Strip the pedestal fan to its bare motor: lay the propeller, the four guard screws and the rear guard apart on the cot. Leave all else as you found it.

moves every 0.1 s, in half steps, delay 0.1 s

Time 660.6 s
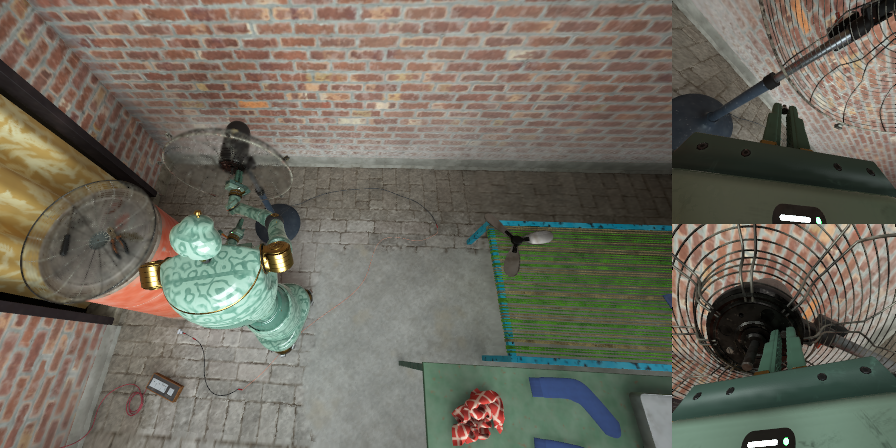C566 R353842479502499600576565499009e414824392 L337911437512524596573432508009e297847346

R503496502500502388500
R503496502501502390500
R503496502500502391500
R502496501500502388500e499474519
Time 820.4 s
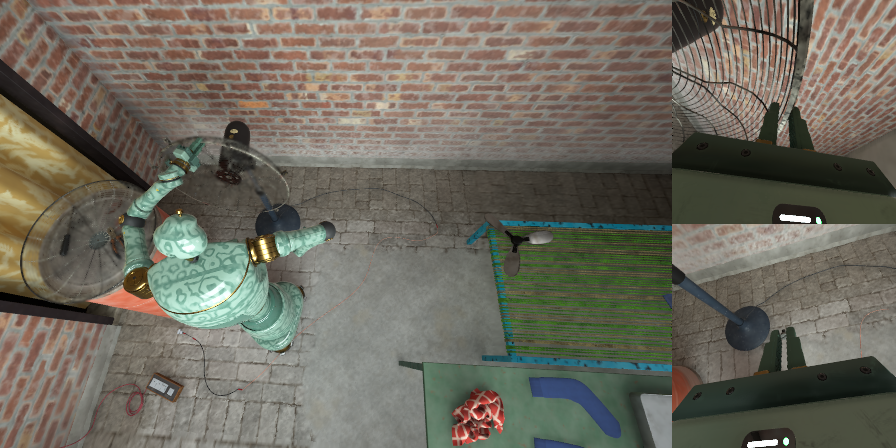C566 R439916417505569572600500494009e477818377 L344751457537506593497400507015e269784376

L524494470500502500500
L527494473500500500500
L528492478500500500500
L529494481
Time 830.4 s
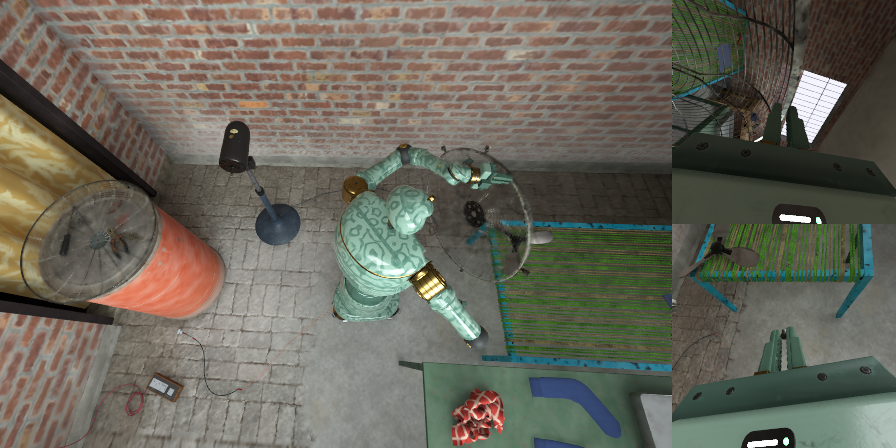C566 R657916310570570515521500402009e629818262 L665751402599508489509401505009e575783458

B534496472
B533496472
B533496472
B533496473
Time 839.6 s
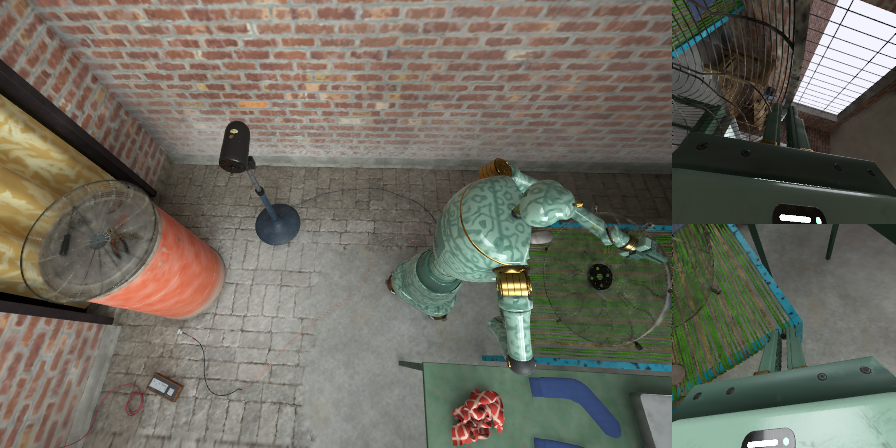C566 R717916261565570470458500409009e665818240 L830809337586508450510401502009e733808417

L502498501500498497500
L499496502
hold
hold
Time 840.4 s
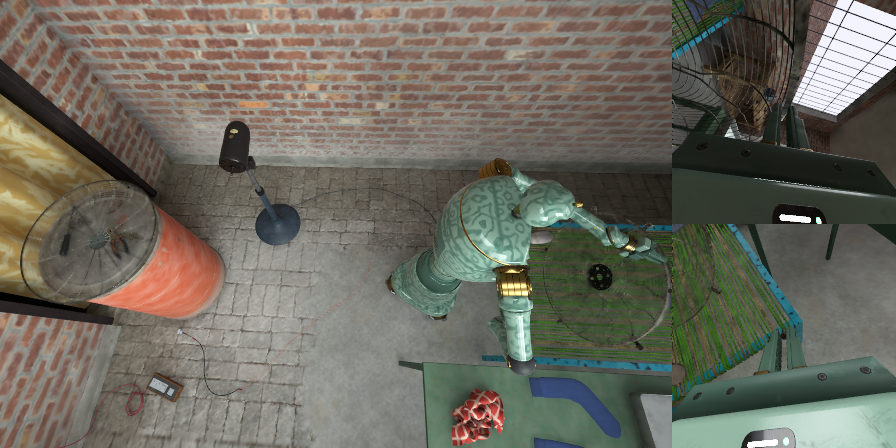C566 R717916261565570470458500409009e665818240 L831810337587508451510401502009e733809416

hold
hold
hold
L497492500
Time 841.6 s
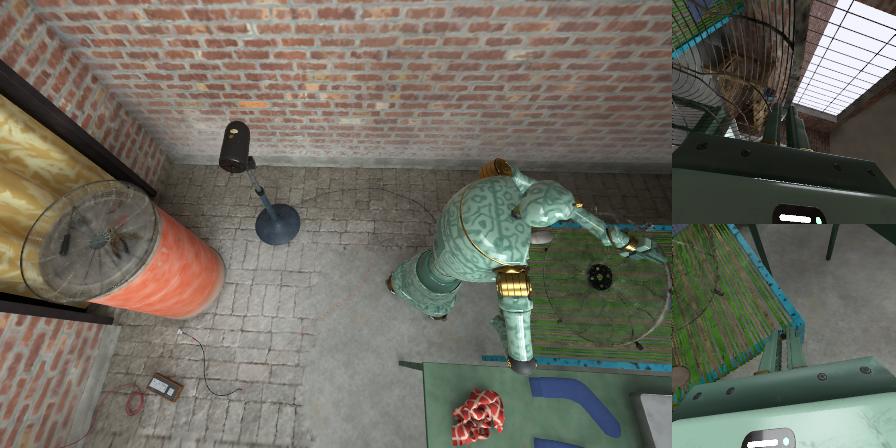C566 R722913266564570468456500410009e668819240 L831810337587507451510400502009e733809416

R564454554500508497500
R564454551501508498500
R564452551500508500500
R563454553498508499500
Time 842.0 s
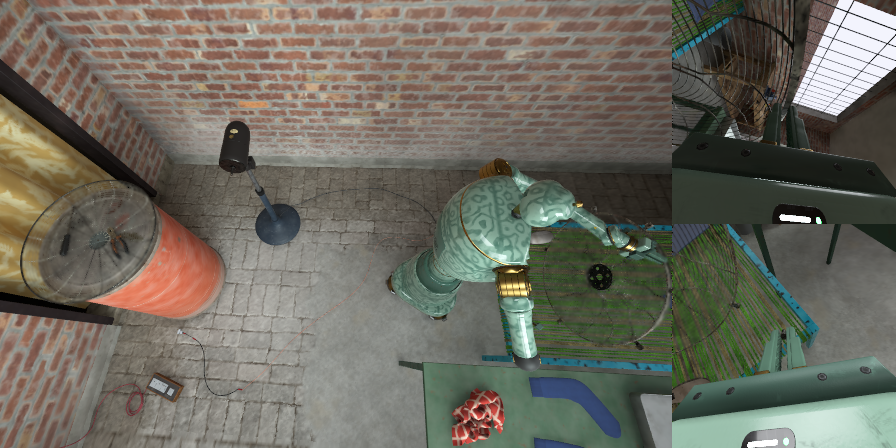C566 R736903277562570465451500413009e675822245 L831810337587508451510400502009e733809416

R562454555498508499500e545516533
R563454553501508498500e549514535
R561454552501510498500e548516540
R561454552498510499500
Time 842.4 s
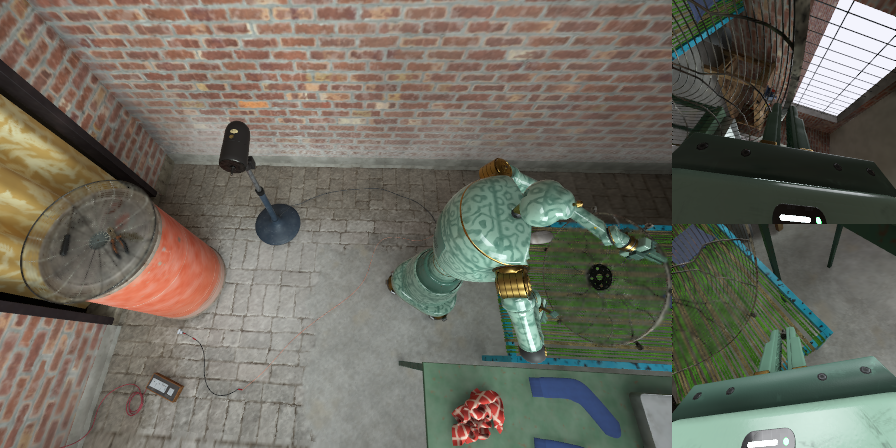C566 R750893289560570461445500416009e685825252 L831810337587508451510401502009e733809416

R563452553498508499500
R560452554501508498500
R558454552501508498500
R561454552498508499500
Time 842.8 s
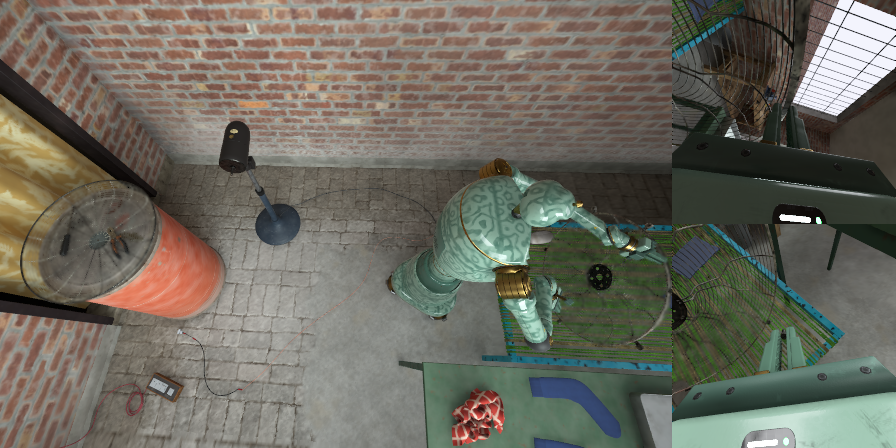C566 R763883300558570457440500420009e695828263 L831810337587508451510401502009e733809416

R558456550498508499500
R534472532
R509490511
hold
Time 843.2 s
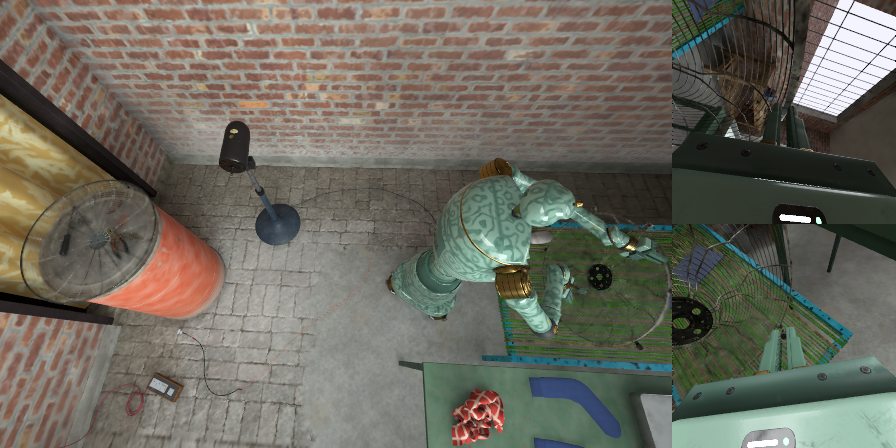C566 R772878307556569455438499422009e701829272 L832810337587508451510401502009e733809416

hold
hold
L496490502
R497502500
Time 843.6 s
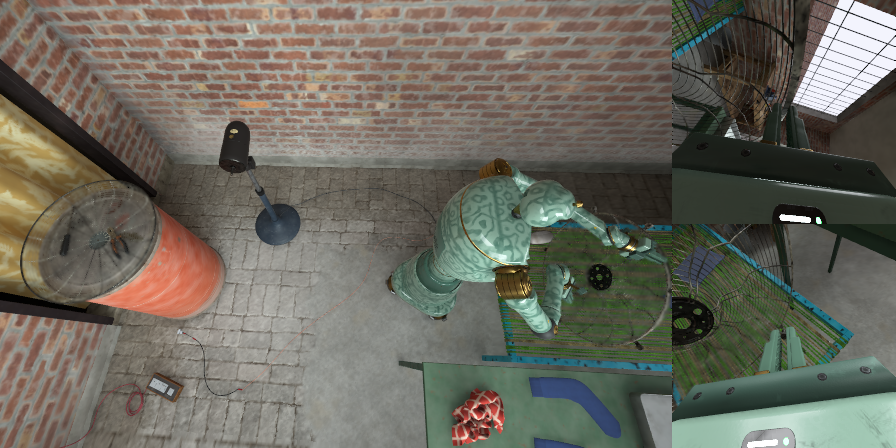C566 R772878307556569455438500422009e701829272 L831810337587508451510401502009e733809416

R497504500e500508500 Le505498506
R497508500e498516499
R497510500e496522499
R497512500e497522500 Le506510505
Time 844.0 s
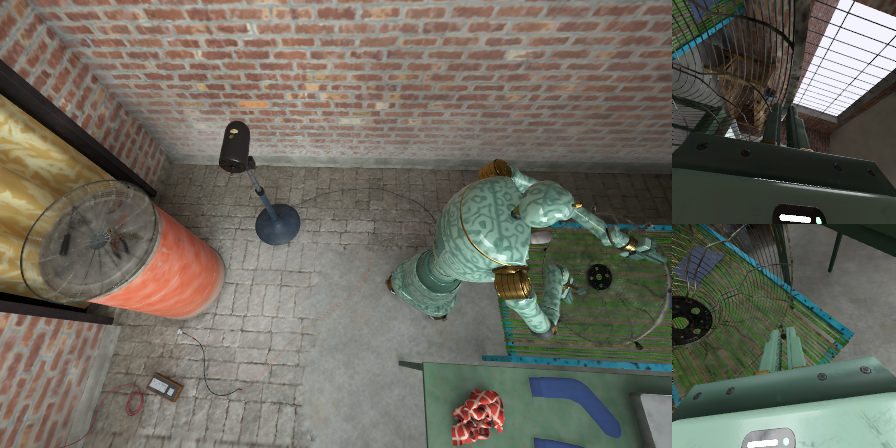C566 R772880307556569455438500422009e701832272 L831810337587508451511401502009e734809417

R497514500e497524500 Le506512505
R497518500e497526500 Le508514506
R497520500e497530500 Le510516507
R497522500500500500500e500534500 Le510518507
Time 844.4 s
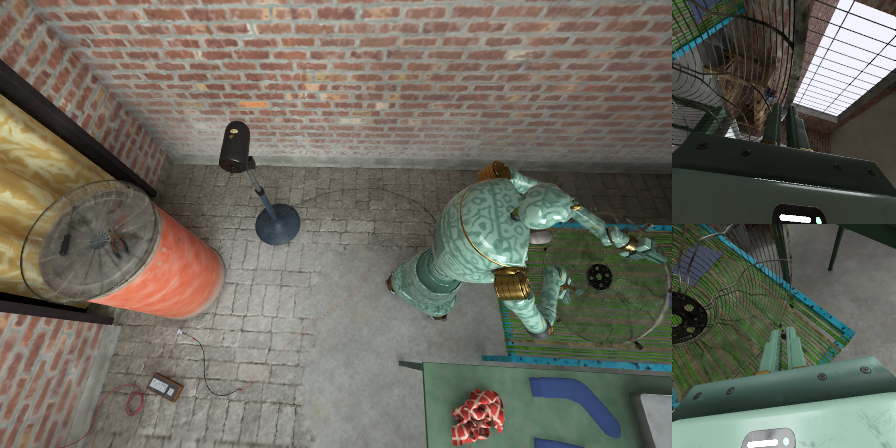C566 R772884307556569455438500422009e700837272 L831810337587508451510401502009e736811419

R499524502e500536500 L497490500e512518507
R500526500e500538500 Le512518507
R497528500e498540499 L497490500e514520508
R497532500500500500500e498542499 Le514522508
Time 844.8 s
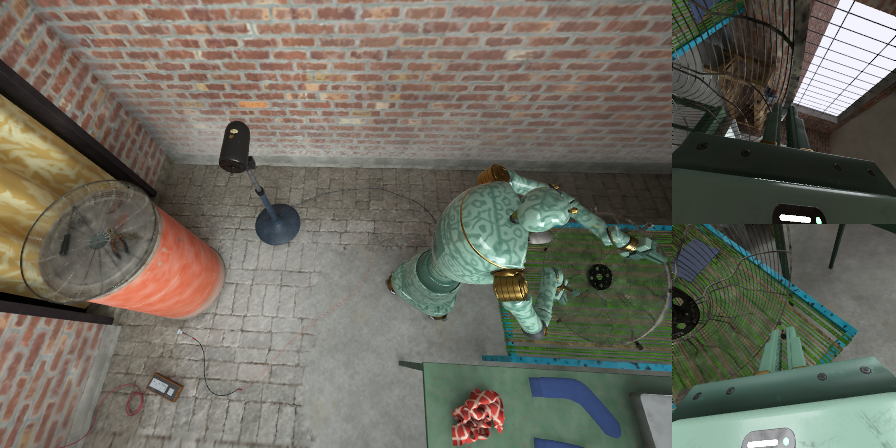C566 R772891307556569455438500422009e700845272 L831810337587508451510401502009e739815420

R497534500e500546500 Le515524506
R497534500e500548500 Le515524506
R497536500e500550500 Le518526506
R498538499e500550500 Le518526506
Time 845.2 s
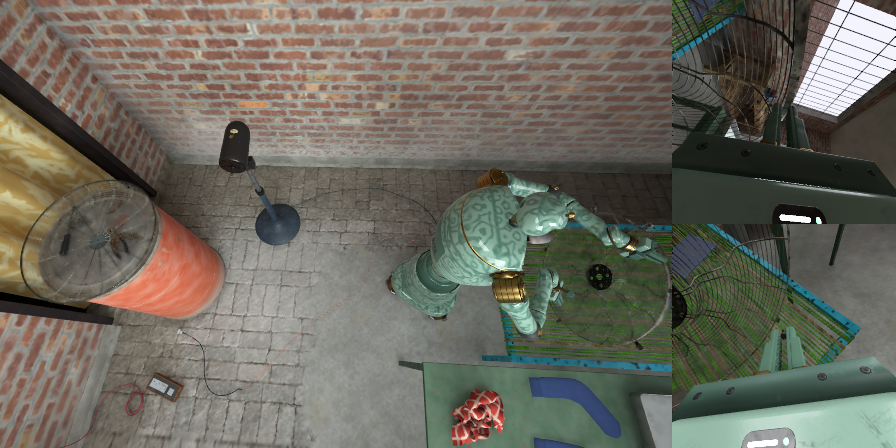C566 R772898307556570455438500422009e700853272 L831810337587508451511401502009e742819422

R497538500e500550500 Le519526504
R497540500e500552500 Le519524504
R497542500e500552500 Le520526503
R499542502500500500500e500552500 Le519526501
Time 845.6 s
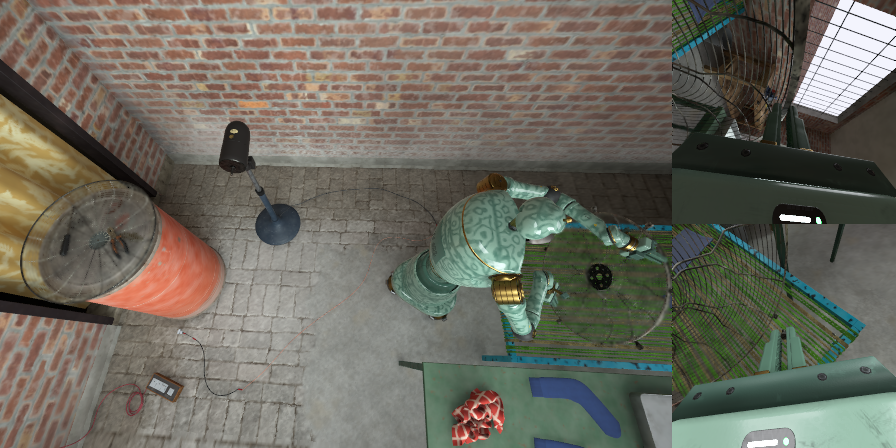C566 R771908307556570455438500422009e700867272 L831810337587508451510401502009e747825423

R499544502e499552502 Le519526501
R497544500e499552502 L497492500e520524500
R497542500e500552500 Le520524500
R497542500e500552500 Le520524500
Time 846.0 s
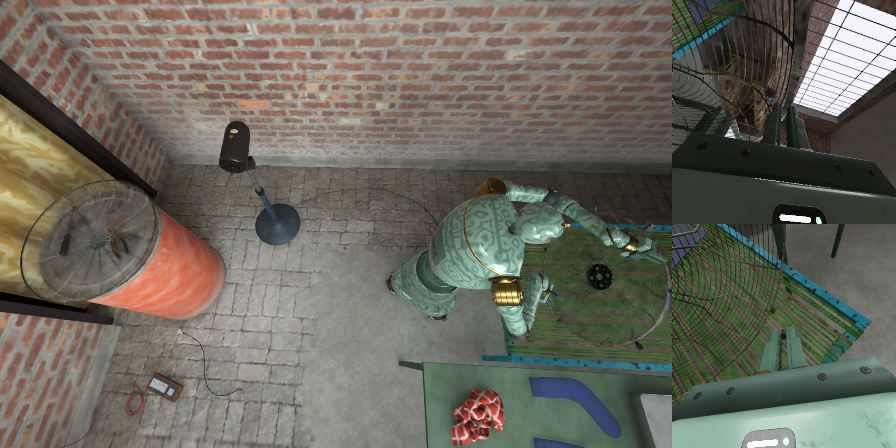C566 R771917307556570455438499422009e700875272 L831810337587508451510401502009e750829423

R497538500e500552500 Le520526497
R498538499e500552500 L497492500e520524497
R500538500e502552501 Le520524497
R499540502e502552501 Le521524495
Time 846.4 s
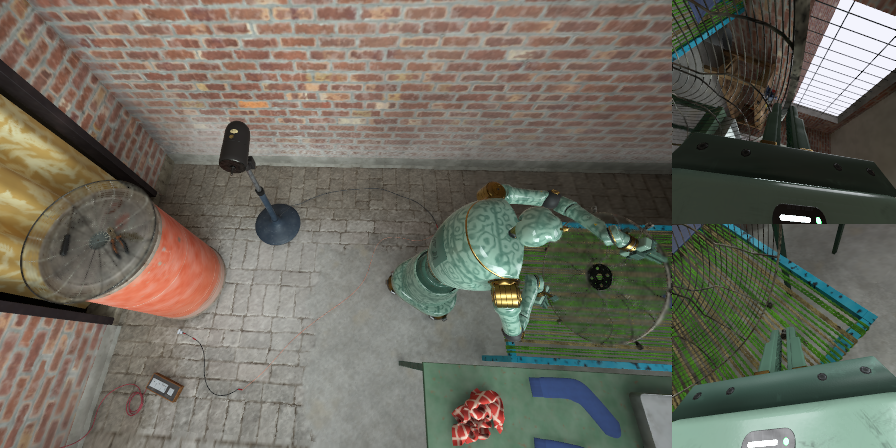C566 R771926307556570455438500422009e700887272 L831810337587508451510401502009e754835423

R497538500e500552500 Le521524495
R497538500e499552502 Le521522495
R498538499e499552502 Le519522494
R497538500e499552502 Le519522494
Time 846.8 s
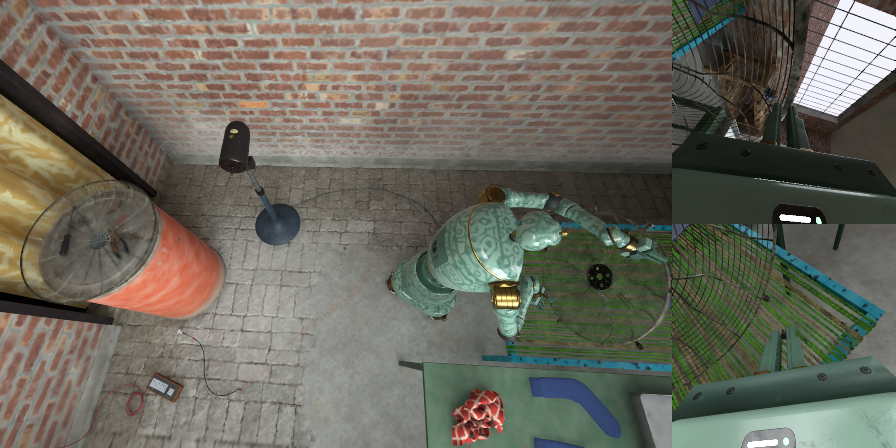C566 R771936307556570455438499422009e699901272 L831809337587508451510401502009e760841422

R497538500e499552502 Le520522493
R499538502e500552503 Le520520493
R499538502e500552503 Le519522491
R498538499e498552503 L497492500e520520490
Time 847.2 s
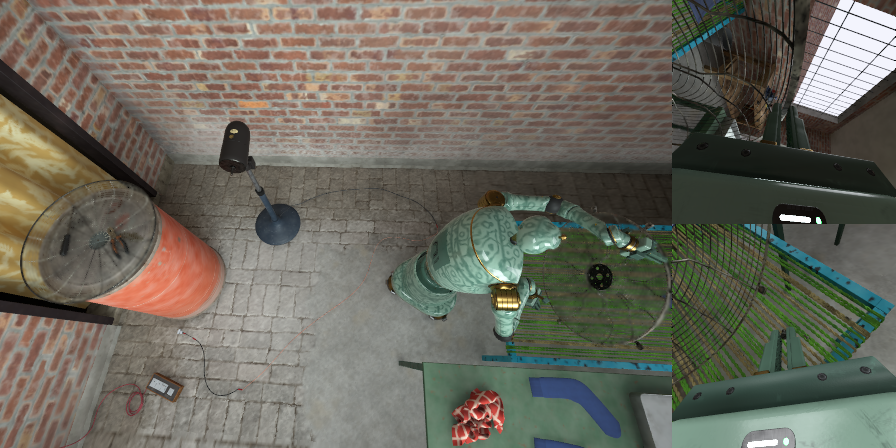C566 R771945307556570455438499422009e699912272 L831810337587508451510401502009e764845421

R498536499e498552503 Le519518491
R497536500e498550503 Le519518491
R497534500e498550503 Le517520490
R500530500e498550506 Le519518491
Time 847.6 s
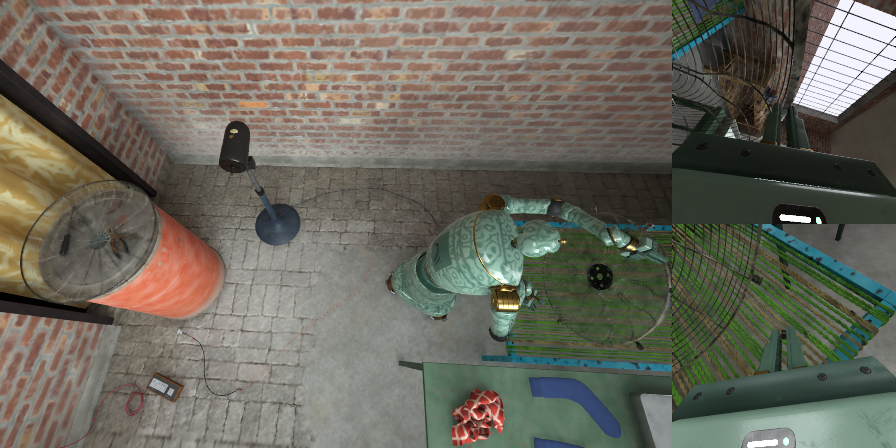C566 R771954307556570455438500422009e699923273 L831810337587508451510401502009e768850419

R500530500e498550506 L497494500e518516489
R497528500e496542505 Le515516489
R497524500e496536505 L497494500e511512491
R497522500e496530505 Le510510493
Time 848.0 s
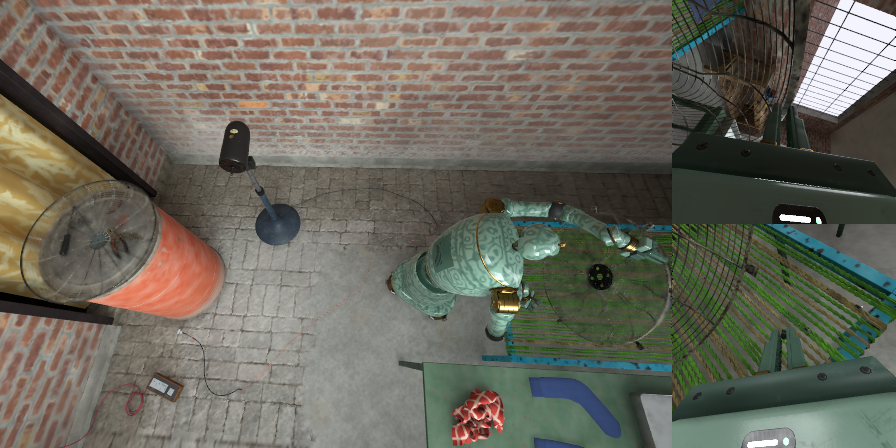C566 R771960307556570455438500422009e698932274 L831810337587508451510401502009e772853417

R499522502e496528505 Le509510494
R500520500e498526503 Le508508496
R498516499e498524503 Le508506496
R497512500e495520504 L497494500
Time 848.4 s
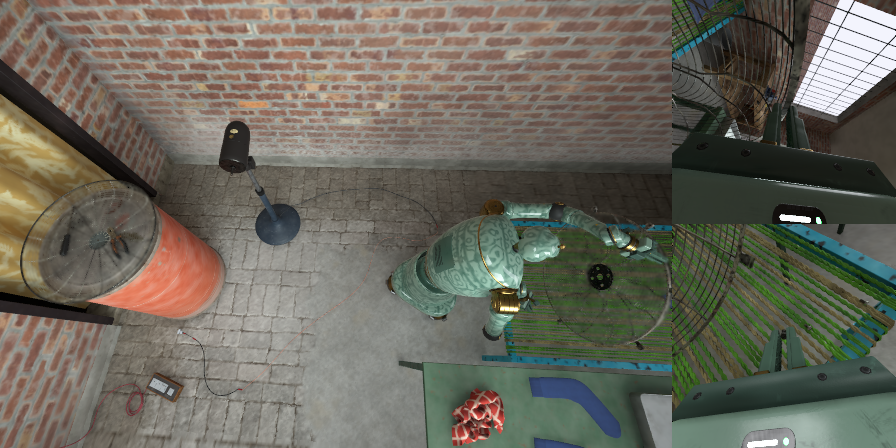C566 R772965307556570455438500422009e697938275 L831810337587508451510401502009e774855416

R497510500e494516505
R497508500e494514505 L497494500501500496500
R499506502e494512505 L497496500
R500504500e496508505
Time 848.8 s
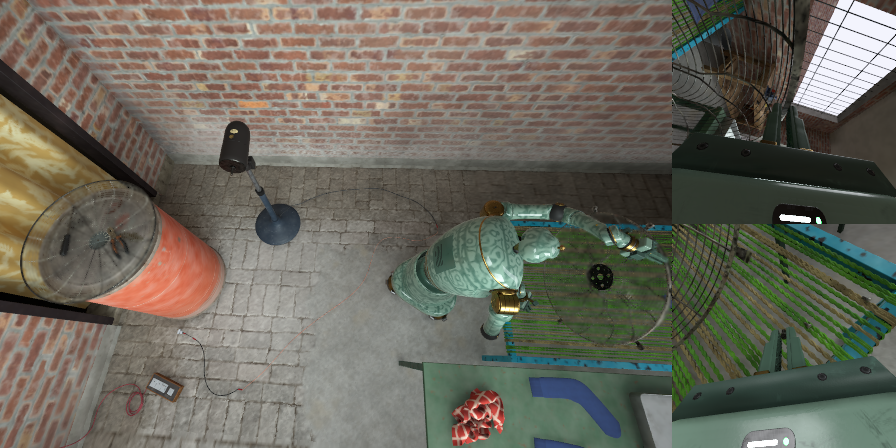C566 R771967307556570455438500422009e696941276 L831810337587508451510400501009e774856415

Re496504502
hold
hold
hold
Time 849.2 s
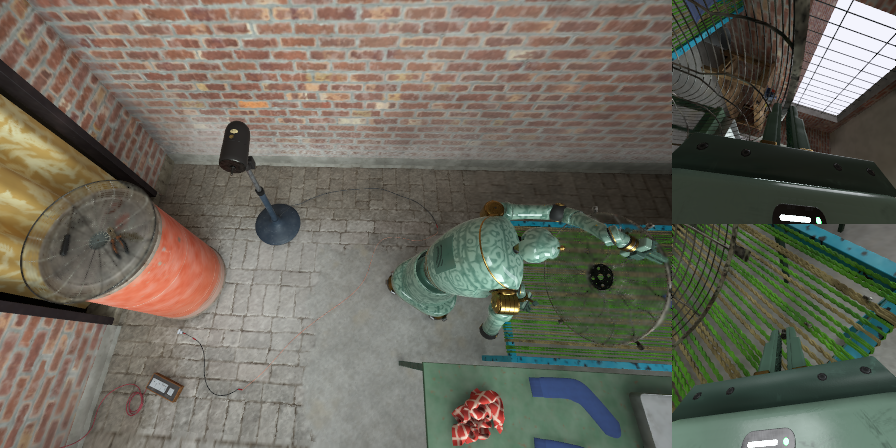C566 R772967307556570455438500422009e695942276 L831810337587507451510400502009e775856415

hold
R499498502e478508521
Re461514541
Re455514544
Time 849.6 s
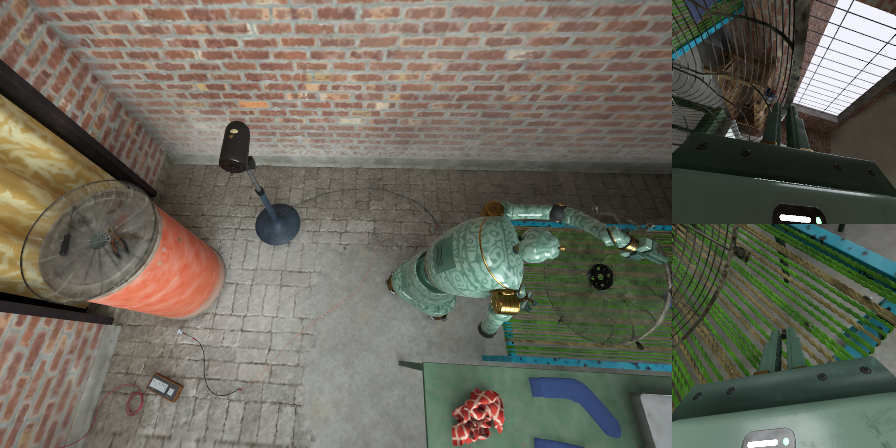C566 R772967307556570455438500422009e691943281 L831810337587507451509400502009e775856415

Re465510539
hold
L494492501500500497500
R497498500
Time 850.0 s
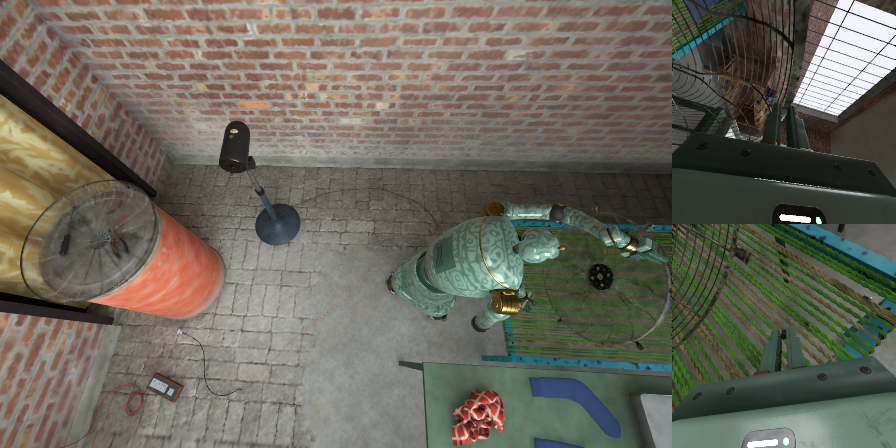C566 R772967307556570455438500422009e687945286 L831810337587508451510400502009e775856415

hold
hold
R506504465498504499500
R513510431500508497500 L497494500
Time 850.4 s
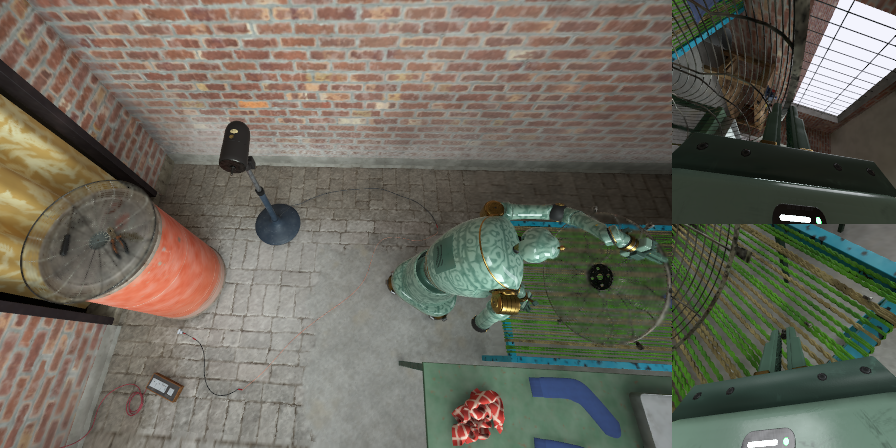C566 R772967304556569454437499423009e687944284 L831810337587507451510400502009e775856415

R516512417500508497500
R514510419498508499500
R514510419498508499500
R516510420498508499500
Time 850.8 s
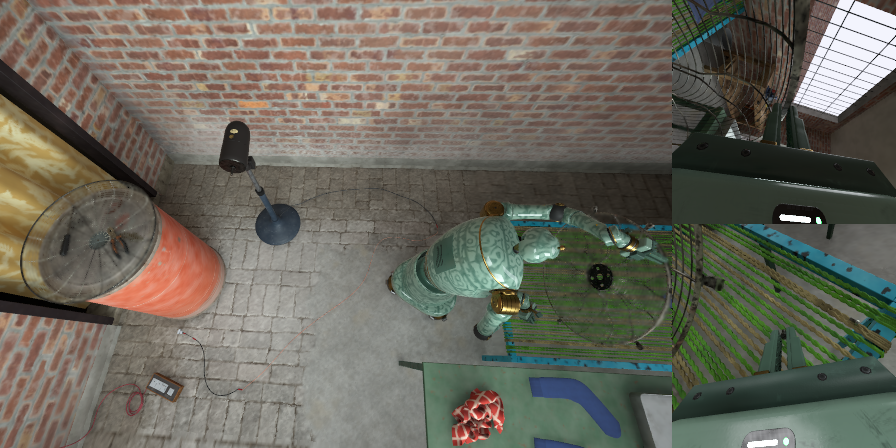C566 R776970286553568450432500427009e687941273 L831810337587508451510401502009e774856415

R515512422500508500500
R513512428501506498500
R509514447500504497500
R505516466498502499500
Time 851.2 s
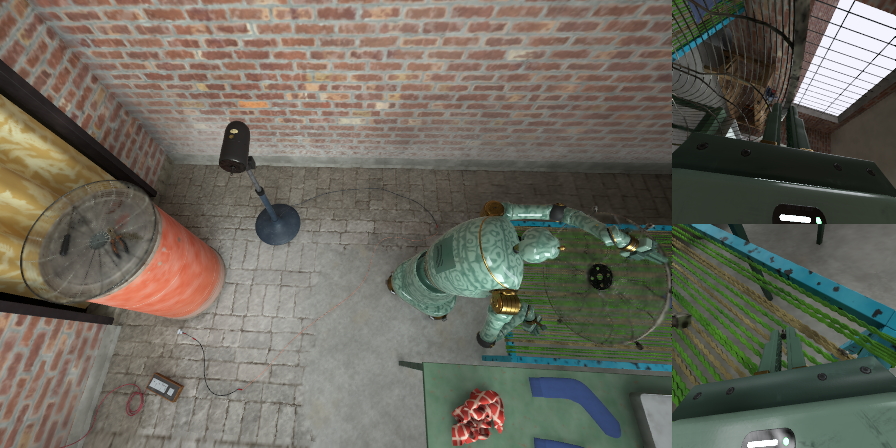C566 R779974272552568448429501430009e687936264 L831810337587508451510401502009e774856415

R502520477
R501520481
R502520484
R501518486
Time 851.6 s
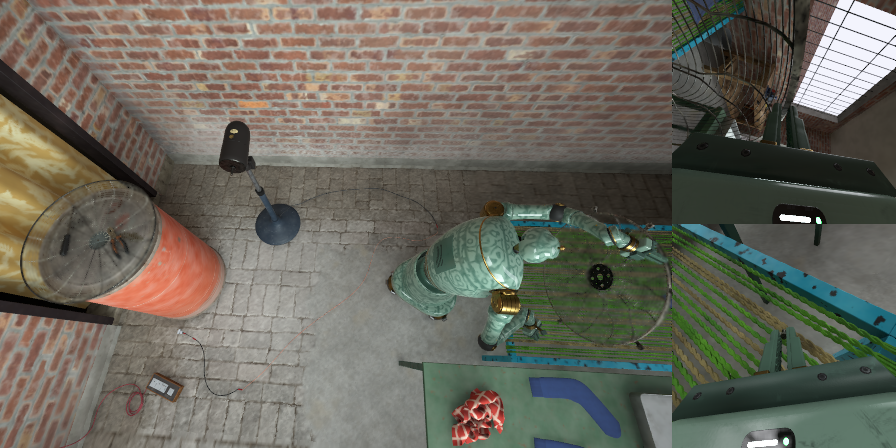C566 R780979267551568447428500430009e688935261 L831810337587508451510401502009e774856415

R499510492
R500502497
hold
hold
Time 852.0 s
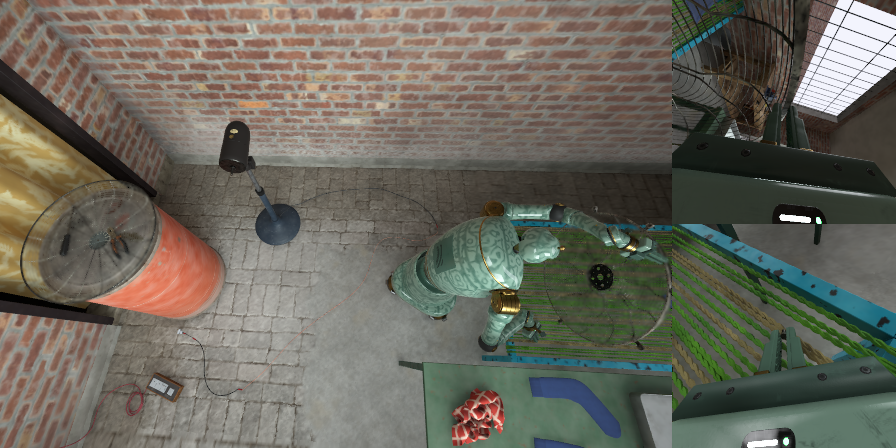C566 R780981266551568447428500430009e688934261 L831810337587508451510401502009e775856415

hold
R498506499
R500512497
R500508497
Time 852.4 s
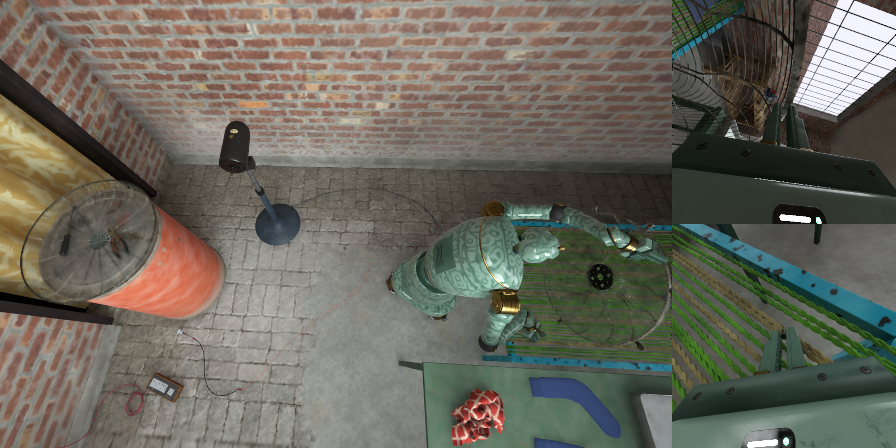C566 R780982265551568447428500430009e688934261 L831810337587508451510400502009e775856415

hold
R497498500
hold
R499498502
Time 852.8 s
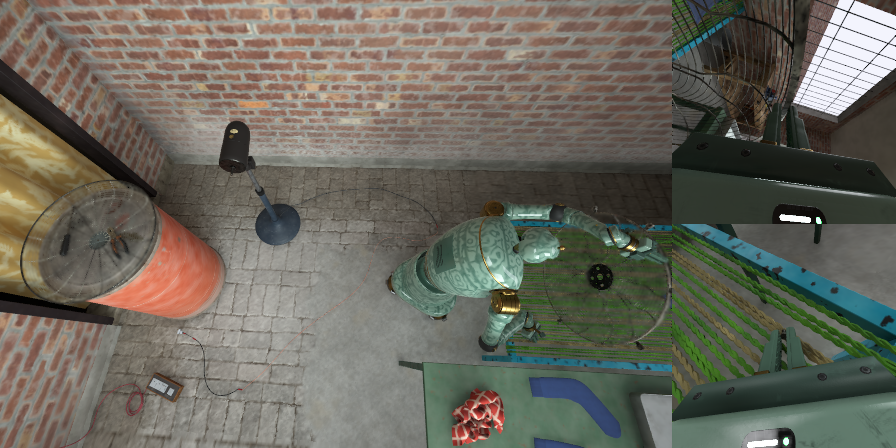C566 R780983265551568447428500430009e688934261 L831810337587508451510400502009e775856415

R499500502
R499502502
hold
hold
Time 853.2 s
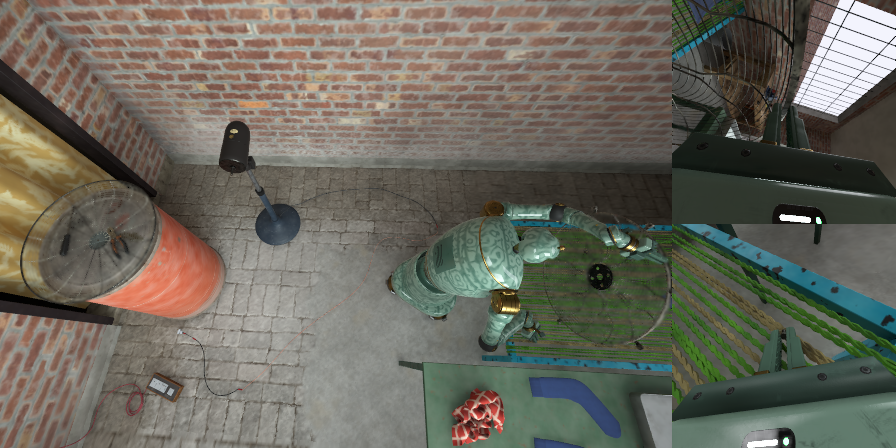C566 R780983265552567447428500430009e688935261 L831810337587508451510401502009e774856415

hold
hold
R498498499
hold
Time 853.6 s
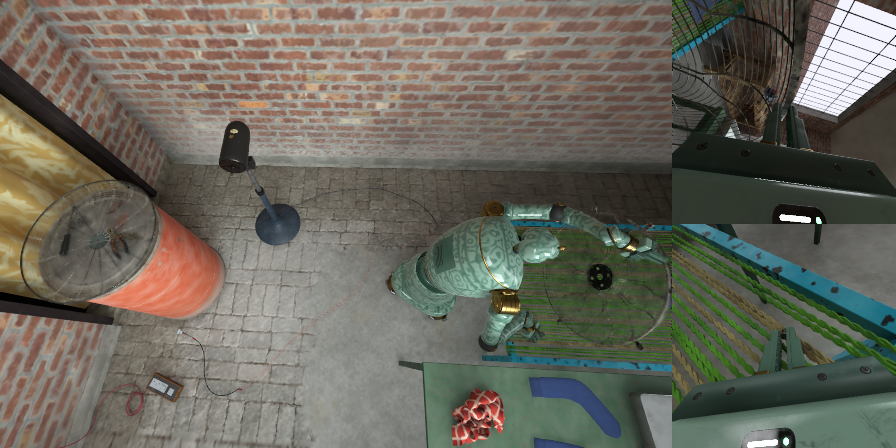C566 R780983265551568447428500430009e688935261 L831810337587508451510401502009e774856415

hold
hold
R499498502500500500523
hold
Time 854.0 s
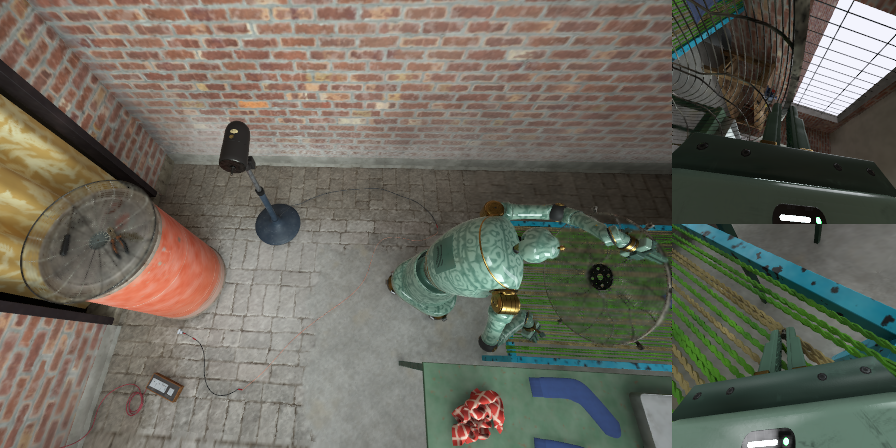C566 R780983265551568447428500430011e688934261 L831810337587508451510401502009e775856415

hold
hold
hold
hold
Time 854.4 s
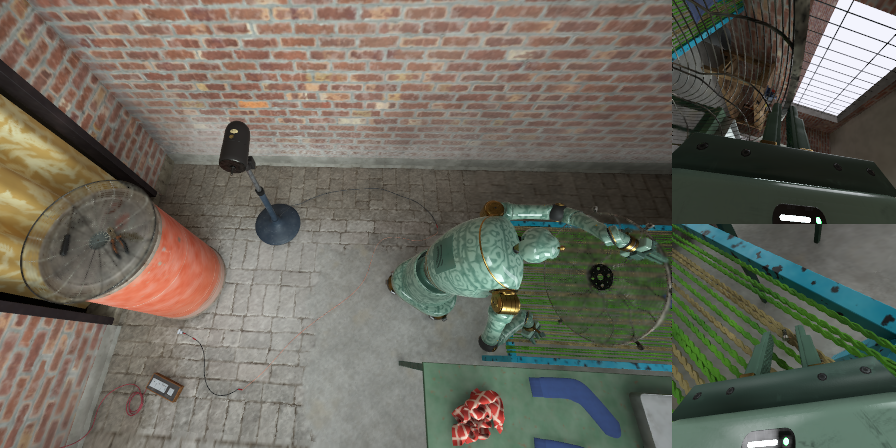C566 R780983265551568447428500430032e688935261 L831810337587508451510401502009e775856415

hold
hold
R497494500
R494478505
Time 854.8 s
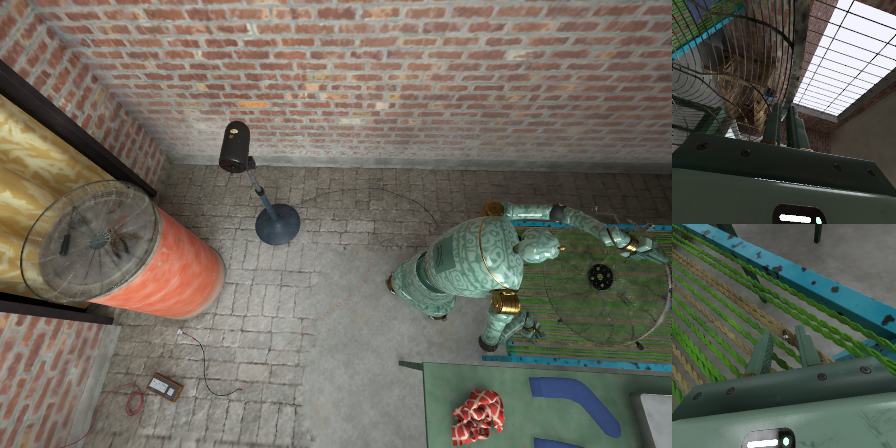C566 R780983265551568447428500430032e688935261 L831810337587507451510400502009e775856415

R487456511
R486434512
R489422512501500498500
R495428516508502496500
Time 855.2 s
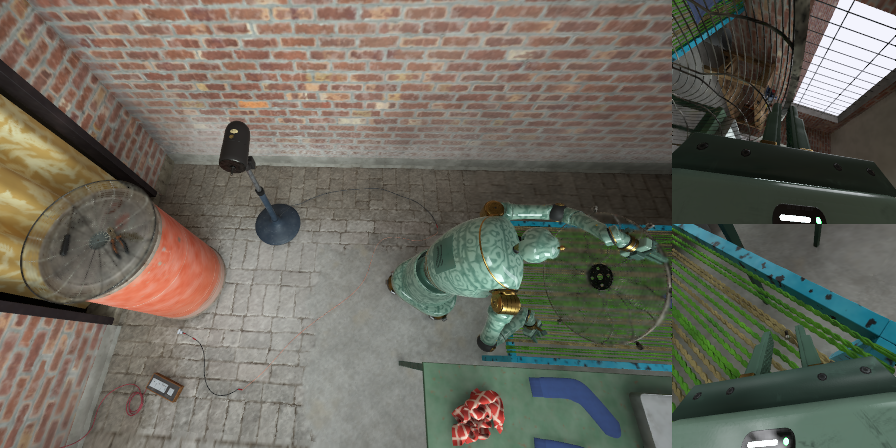C566 R778972268552568448429500430032e686934261 L831810337587508451510401502009e774856415

R503442520515504493500
R503466512
hold
hold
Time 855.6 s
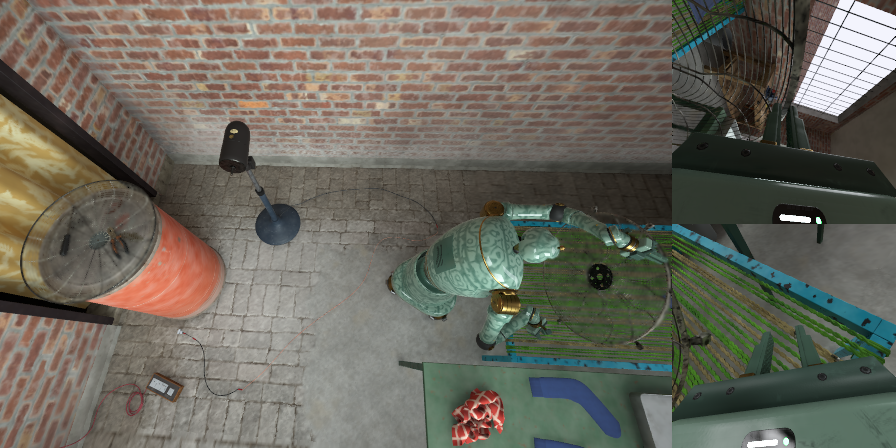C566 R778963271553570452428507431032e686936263 L831810337587508451510401502009e774856415

hold
R499498502501500498500
hold
hold
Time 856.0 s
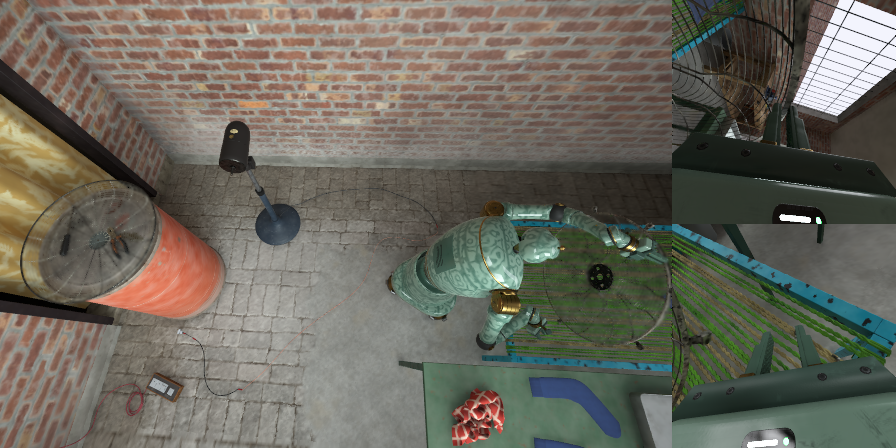C566 R778963271553570452428508431032e686936263 L831810337587508451510401502009e774856415

R508490513513504492500
R517484527528506486500
R520482534533508485500 L497494500
R519482531533508485500 L500494500
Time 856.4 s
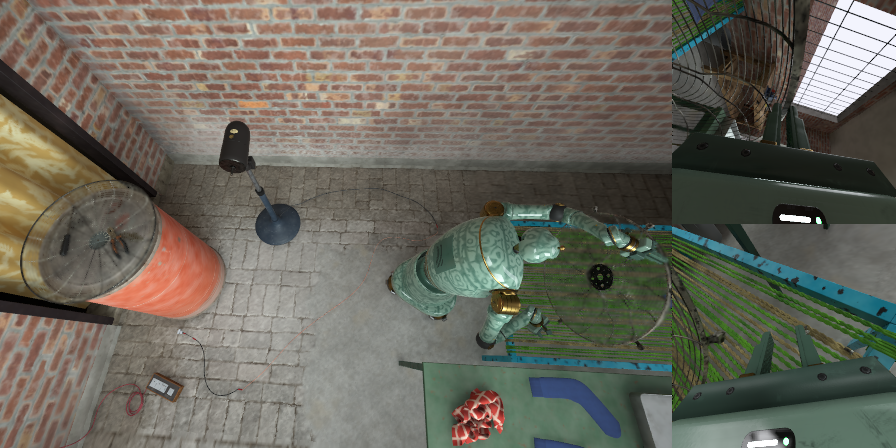C566 R781961274556572460427521435032e686936264 L831810337587508451510401502009e775856415

R521480532533506482500 L502496501
R521480532533506482500 L502496501
R518480533535506483500 L504498501
R519480531535508483500 L507500500
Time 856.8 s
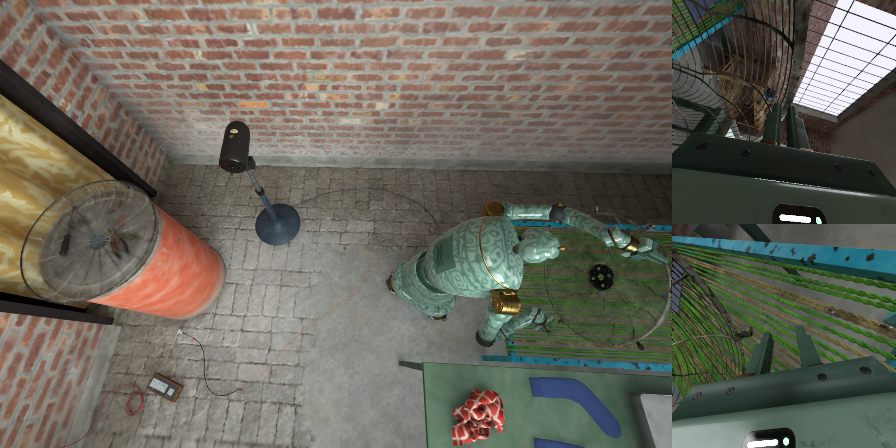C566 R786957282565573477428548450032e687938268 L833811337587508451510400502009e775856415

R519480531532508484500 L510502500
R521478532532506484500 L513502499
R521478532533506482500 L513502499
R519478531533506482500 L511502498
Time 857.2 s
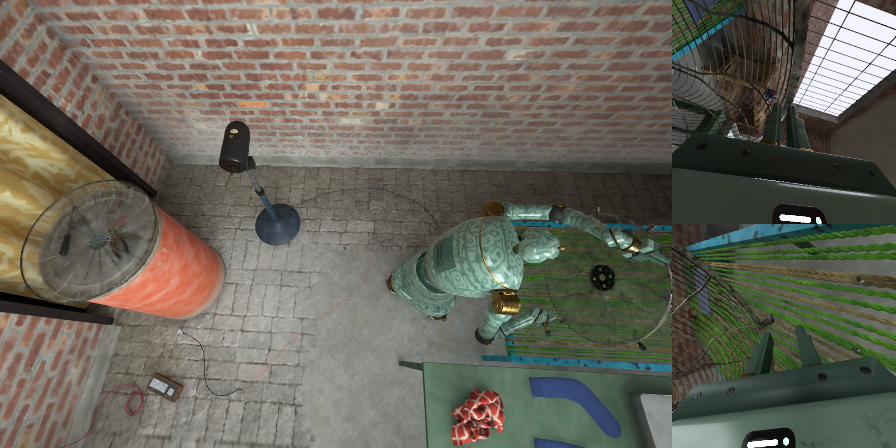C566 R791953289573568491433567469032e687940271 L837813337587507451510400502009e775857415

R519478531532506484500 L516502499
R519476531532506484500 L516502499
R519476531535508483500 L514504501
R519476531535508483500 L513504499
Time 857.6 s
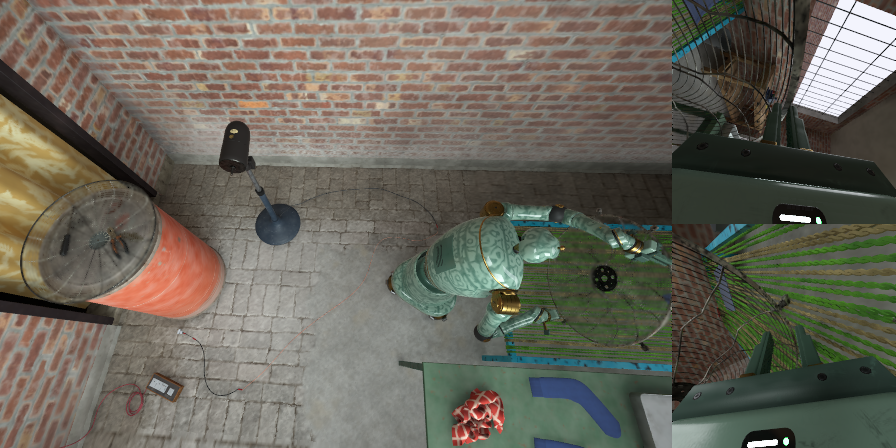C566 R795948296580560502441580491032e686941275 L841815336587507451510400502009e775858415

R520478530533506482500 L513502499
R519478529533506482500 L511502498
R517478525532506484500 L508500499
R516478519532506484500e493510530 L508500499
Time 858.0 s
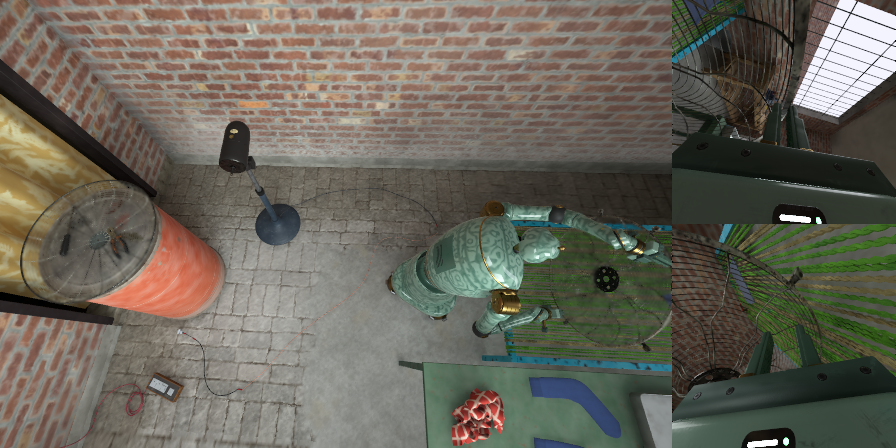C566 R800944302587547512451586514032e686943280 L844817336587508451510400502009e775859414

R515478513533508482500e492508529 L506498499
R516480509533508482500e491506523 L504496501
R515480503533506482500e494504518 L502494501
R513482502533506485500e494504518
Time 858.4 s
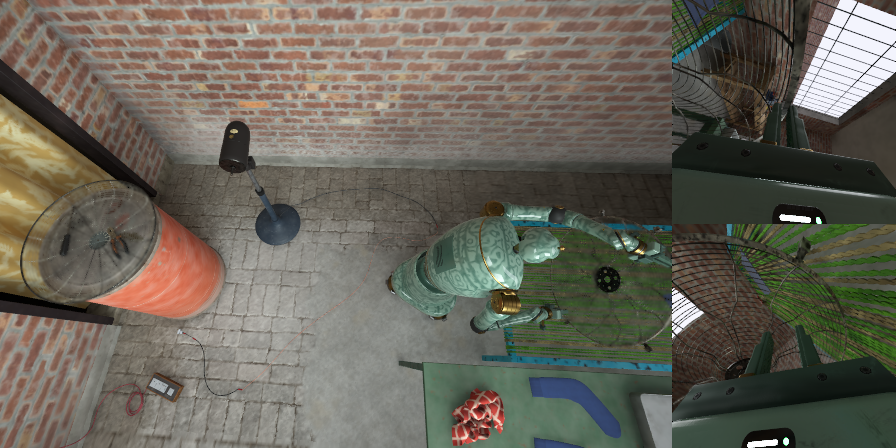C566 R804940304593532517464585538032e684945285 L846818336587508451510400502009e775859413

R512486497534508488500 L497494500
R510486493535508489500
R512488487535508489500
R511488481535510489500
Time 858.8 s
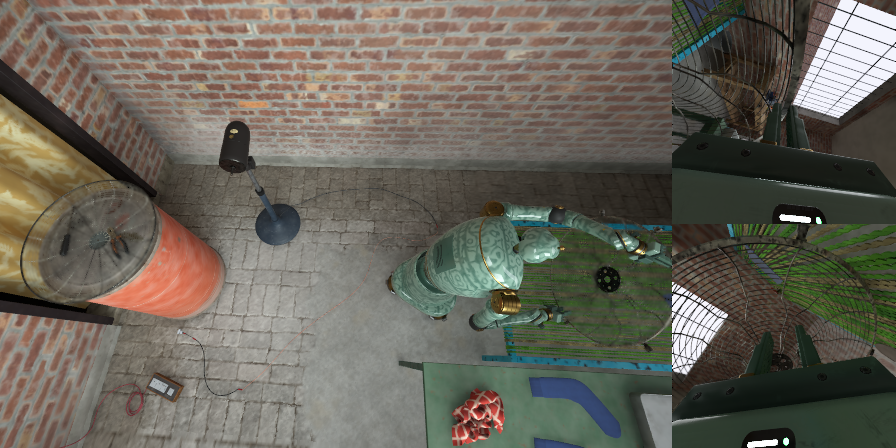C566 R807938303596521518473576559032e684945288 L847818336587508451510401502009e775859413

R509488477534510490500
R508490476534508490500
R510490470534508488500
R508494466535508489500
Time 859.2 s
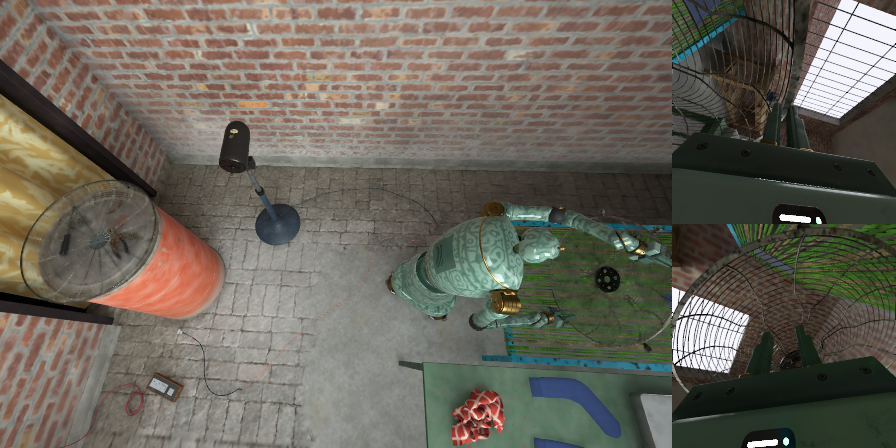C566 R809936297598509515482559578032e684945288 L847818336587508451510401502009e775859413

R506494465534508490500
R507492463534510490500
R509492464535510489500
R509494464535508489500
